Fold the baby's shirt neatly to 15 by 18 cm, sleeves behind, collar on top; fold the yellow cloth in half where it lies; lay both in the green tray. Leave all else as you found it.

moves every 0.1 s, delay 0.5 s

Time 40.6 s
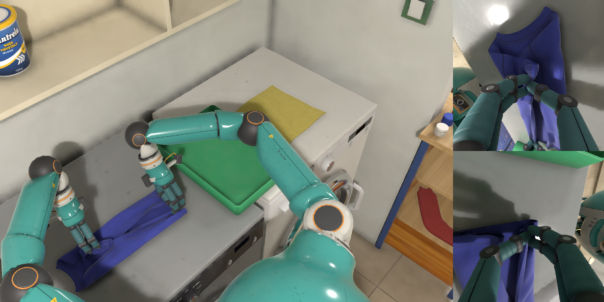C546 R461742429533589470566455440000t500495643i512507645m488506645e515692456 L411740396533589469460543581000t500506643i512493646m488494645e405686340

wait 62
R500501500 L501501500
L503502500501500500500
R500501499501500501500 L504503500
R501501499 L504503500501500500500
R501501500501499501500 L504503499501500501500
R500502500 L504503499
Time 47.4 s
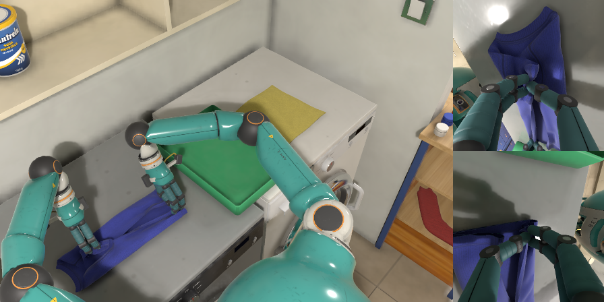C546 R461742429534589470566455440000t500495643i512507645m488506645e515692456 L412740396533589469460543581000t500506643i512493646m488494645e406686340

L504503500501500500500
R500501499500500501500 L503503500501500500500
R500500500502500502500t500505498i500494498m500494498 L502501500502500502500t500494498i500506498m500506498
R500500501503500503500t500497501i500501500m500501500 L500499501503500503500t500502501i500499500m500499500
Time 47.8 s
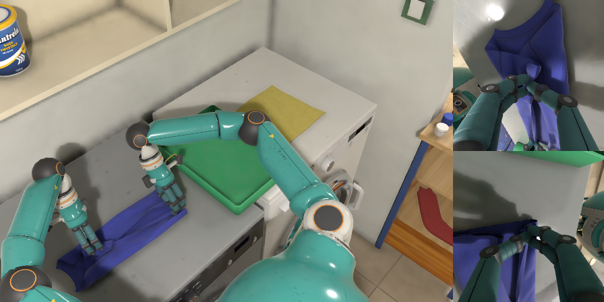C546 R461742429533590471566456439000t500495643i512507645m488506645e516692456 L413742396533590470460541582000t500506643i512493646m488494645e405686339

R499499501503500504500t500492502i500505501m500506501 L499498502504500504500t500507502i500495501m500494501
R498499502503500504500t500491502i500507501m500508501 L499499502504500504500t500509502i500494501m500493501
R498499501504500504500t500491502i500507501m500508501 L500499502503500503500t500510502i500493501m500492501
R499499501504500504500 L499499502503500503500t500506501i500495500m500495500
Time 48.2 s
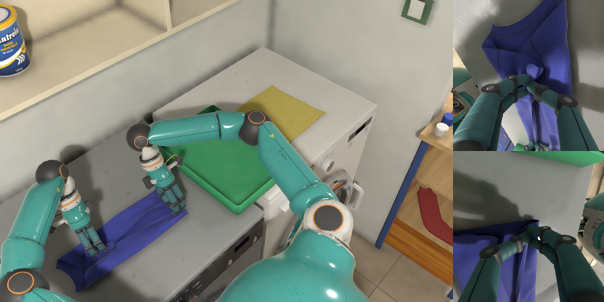C546 R461743429531591472567458440000t500495643i512507645m488506645e516692457 L415743396532591472460540582000t500506643i512493646m488494645e404686338

R499499501503500504500t500496500i500504500m500504500 L499499502504500504500t500504500i500496500m500496500
R499499501503500504500t500496500i500504500m500504500 L500499501504500504500t500503500i500496500m500496500
R499499501503500503500i500504500m500504500 L500499501503500504500t500503500i500496500m500496500
R499499501503500503500t500497500i500503500 L499499501503500504500t500503500i500496500
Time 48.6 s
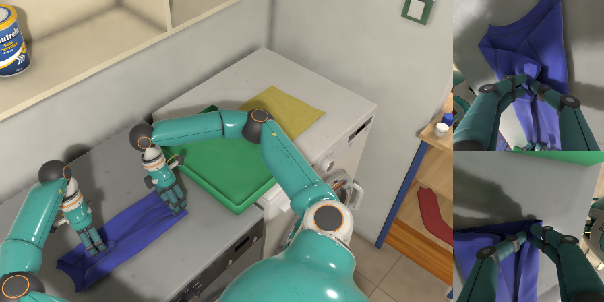C546 R460743430527593476570464438005t500489645i512511646m488510646e518691457 L414742397527593476458533584004t500511645i512489646m488489646e403685336

R498497502503500503500i500502500m500502500 L499497502503500503500m500498500
R498495502503500503500t500498500i500502500m500502500 L499495502503500503500t500502500i500498500m500498500
R498493501503500504500 L498493501503499503500
R498492502504500504500t500498500i500502500m500502500 L498492501503500503500t500502500i500499500m500498500
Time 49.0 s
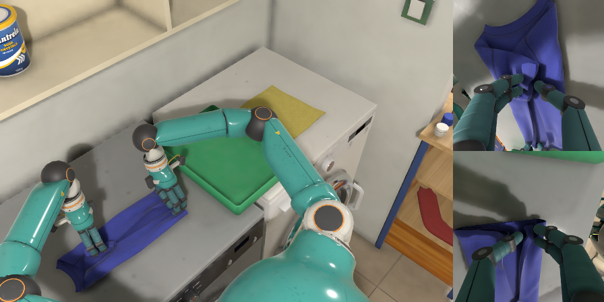C546 R460742430520596481572472436018t500482645i512517647m488517646e520690458 L414742398521596482456526586018t500518645i512483647m488483647e403683334

R498492502504500504500 L499492502504500504500i500499500
R498492502503500503500i500502500 L499493502504500504500i500498500
R498493502503500503500t500499500m500501500 L499494501503500503500t500501500m500499500
R498494502503500503500 L498494501502500503500
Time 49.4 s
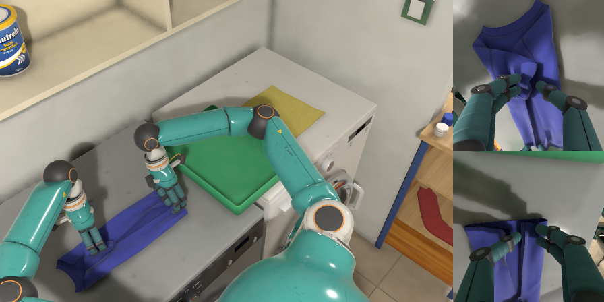C546 R459741431516598486573479435024t500479645i512520647m488520647e521689459 L413741399516598486455520587023t500521646i512480647m488480647e402682332

hold
R500499500
hold
hold
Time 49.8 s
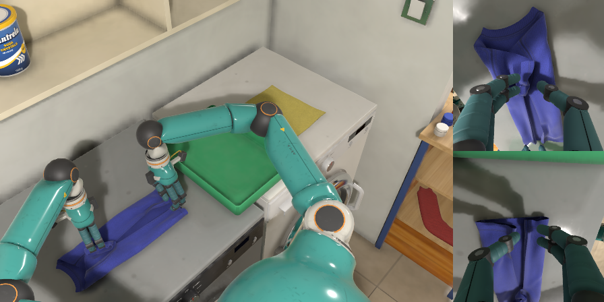C546 R458737432510599491574486434027t500478645i512522647m488521647e523686459 L413737399510599492454512588027t500522646i512479647m488479647e402679330

R498498496500503501500e500496499 L499499499501502500500
R496496493500505502500e499493498 L496497498501504500500
R495495491501507502500 L494496498500505500500
R494495489501508502500 L494496498500506500500
R493495488501509502500 L494496497501507500500
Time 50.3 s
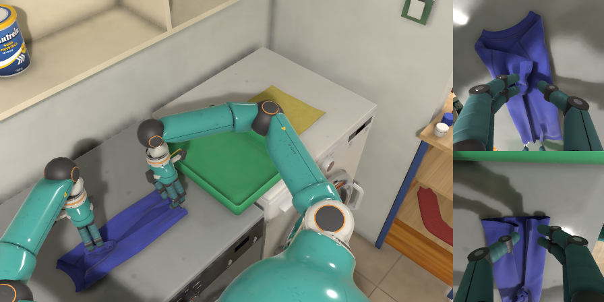C546 R457736432508599493574489434028t500477645i512522647m488522647e523685459 L412736400508599493453510588028t500523646i512478647m488478647e402678329

R493494487501509502500 L493495496501507500500
R492493485501510502500 L492496496501508500500
R490493484501512503500 L492496496501509500500
R489494483502513503500 L492496496501509500500
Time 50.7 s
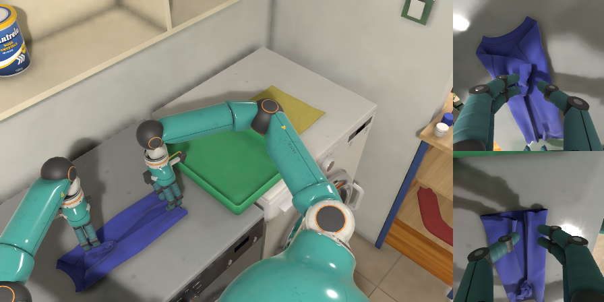C546 R455734429505600493568492428028t500477645i512522647m488522647e523683458 L410735399508599493459510591028t500523646i512478647m488478647e402678328

R489494483502513503500 L491496496501510500500
R488494482502513504500 L491496496501510500500
R487495481502514504500t500499500m500501500 L491496496501511500500t500501500m500499500
R486496479501515504500e486490488 L491496495501512500500
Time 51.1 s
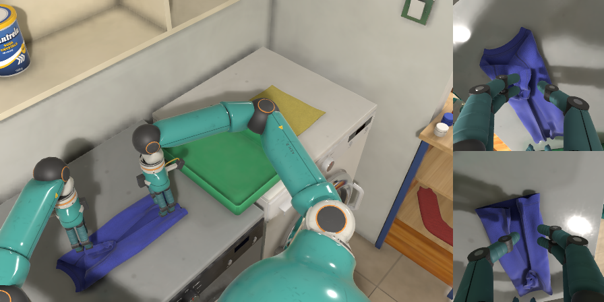C546 R452732423501600494557495418028t500477645i512522647m488522647e520681456 L407733397507600494470508595028t500523646i512478647m488478647e401678326

R485496479501515504500 L491497495501512500500
R484497479502515504500 L492498495501511500500e499498495
R484498479502516504500 L492499495501512500500e499498494
R484499479501516504500 L493499496501512500500e499499495
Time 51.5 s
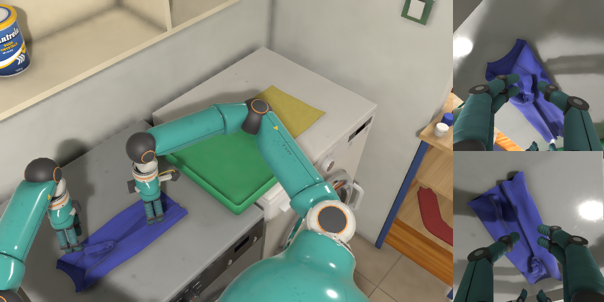C546 R447729415494600498539500408028t500477645i512522647m488522647e515679453 L403731395506600494485507599028t500523646i512478647m488478647e401678324

R483500479500516504500 L493500496501512500500
R482500479500516504500 L493501496501512500500
R482501478499516504500 L493501495501512500500
R482502479498515505500 L493501495501512500500
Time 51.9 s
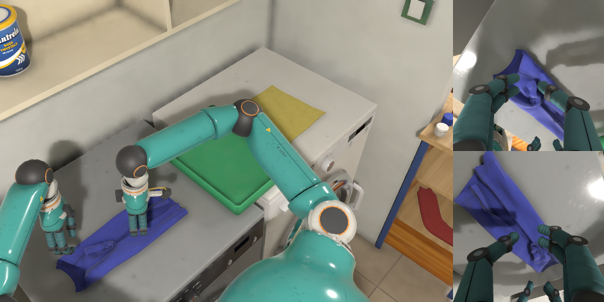C546 R440727406488599503516504401029t500476645i512522647m488523647e509675447 L399730393506600495503505600029t500524646i512478647m488477647e400678322

R482503480498514505500 L494503496501512500500
R482504480499514505500e486496481 L495504497500512500500
R482504480499514504500 L495504497500511500500
R483504481498514504500 L495503496501510500500
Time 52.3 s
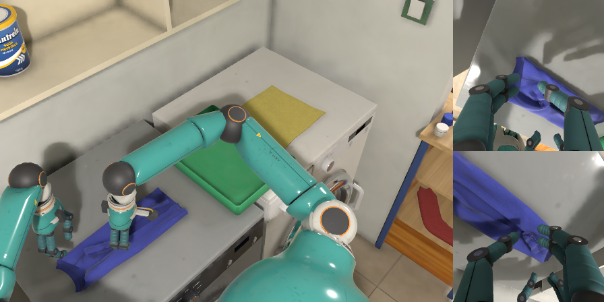C546 R433727398484599506494505400029t500476645i512522647m488523647e501673440 L397730392505600495520503598029t500524646i512478647m488477647e399678320

R484506482498513504500 L495504496501510500500
R484506483499512504500 L496505497501510499500
R484505484499511504500 L497505498500509499500
R486505486499510503500 L497504498500508500500
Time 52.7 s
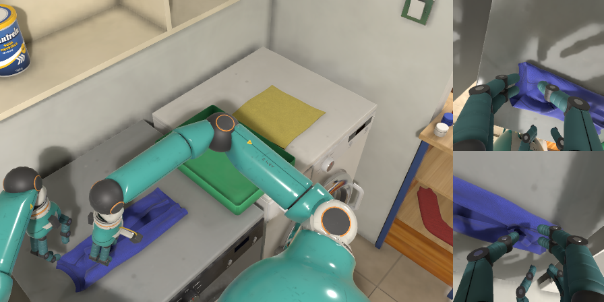C546 R424729387478597508469501405029t500476645i512522647m488523647e494672432 L394731390504600496540502592029t500524646i512478647m488477647e399679318

R487505487499510503500 L498504498501508500500
R488505488499509503500 L498504498501507500500
R489505489499507503500 L498504498500506500500
R490505491500506502500 L499504498500505500500
